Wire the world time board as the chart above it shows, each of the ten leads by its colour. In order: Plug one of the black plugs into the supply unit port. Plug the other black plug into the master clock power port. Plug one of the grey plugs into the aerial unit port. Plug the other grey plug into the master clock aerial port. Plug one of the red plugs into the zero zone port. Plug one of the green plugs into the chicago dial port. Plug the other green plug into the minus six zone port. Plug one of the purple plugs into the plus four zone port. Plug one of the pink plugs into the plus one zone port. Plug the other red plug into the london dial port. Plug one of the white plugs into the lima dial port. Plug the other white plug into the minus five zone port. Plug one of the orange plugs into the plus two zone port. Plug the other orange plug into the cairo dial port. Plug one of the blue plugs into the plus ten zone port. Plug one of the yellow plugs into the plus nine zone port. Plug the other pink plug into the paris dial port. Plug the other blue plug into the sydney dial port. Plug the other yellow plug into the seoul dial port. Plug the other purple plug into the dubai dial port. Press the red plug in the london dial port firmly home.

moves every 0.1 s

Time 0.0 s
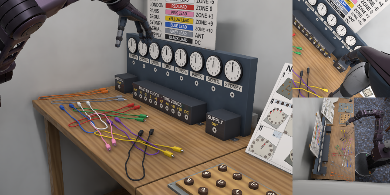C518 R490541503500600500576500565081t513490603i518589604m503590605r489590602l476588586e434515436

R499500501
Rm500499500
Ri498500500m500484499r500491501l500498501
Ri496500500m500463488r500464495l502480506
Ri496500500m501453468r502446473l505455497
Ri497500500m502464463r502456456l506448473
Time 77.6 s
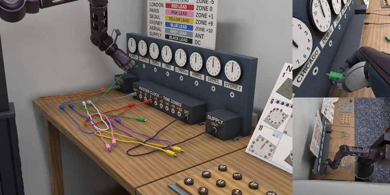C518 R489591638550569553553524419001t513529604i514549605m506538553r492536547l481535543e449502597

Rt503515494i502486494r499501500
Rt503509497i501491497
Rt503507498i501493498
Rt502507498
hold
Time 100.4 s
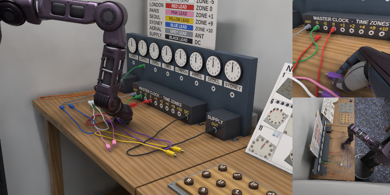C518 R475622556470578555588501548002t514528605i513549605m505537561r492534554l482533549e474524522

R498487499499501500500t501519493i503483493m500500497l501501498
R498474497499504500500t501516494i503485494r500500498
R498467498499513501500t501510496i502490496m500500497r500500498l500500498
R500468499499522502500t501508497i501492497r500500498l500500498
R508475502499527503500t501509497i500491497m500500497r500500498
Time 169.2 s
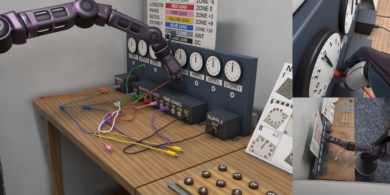C518 R534589588527574562548545425000t506535603i512556608m506538552r491536547l481535543e446525570

R497496499t500495500i499504499
R493488497t503484501i500509497m500499504r500498502l501499503e495492505
R487480494t505487501i501507496m500499503r500499502l500499503
R478478488t505491501i501503497m500499507r500498505l500499503
R471481482i500497500m500499506r500500504
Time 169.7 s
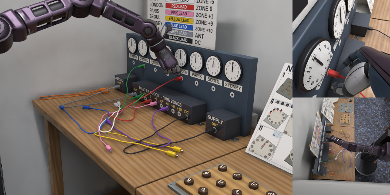C518 R528582585527574562548546425017t511520604i513564604m506537558r492534551l481534546e442517572

R468486479t502499501i500496501m500500505r500500503l501498503
R470490481499500500500i500496501m500500503r500500502
R481495488r500500502
R492499495l501500501
Rr500500502
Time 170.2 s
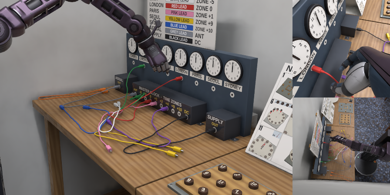C518 R519578578527574561548545425016t512519605i513560605m506536562r492534554l482532549e436503571

Rl500500501
R498499500l500500501
B500500505
B499500518
B499500536
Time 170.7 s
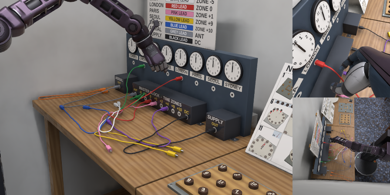C518 R516578584525574562550545426016t512519605i513560605m506536562r492534555l482532550e434503572

B499500551
B499501558
B499501558
B499501553
B499500540
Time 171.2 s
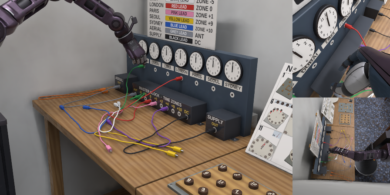C518 R495578616512574566564545438016t512519605i513560605m506536562r492534555l482532550e417503587

B499500521
hold
hold
hold
hold
